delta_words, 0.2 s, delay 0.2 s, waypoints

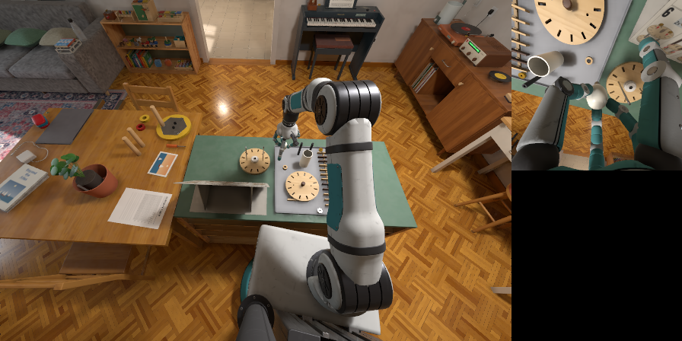R 149 762 618, 0 100 0, -80 0 60, 29, tips 0 -23 146, 93 -30 143, 14 19 146, -13 17 146, -92 -30 144. Base. Camera 995, 0 86 51, 100 0 0

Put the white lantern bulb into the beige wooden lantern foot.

R left 97 up 20 away 24 cw 13 close 15t500512494i497501502m494492496r507490494l503500502 B500500500
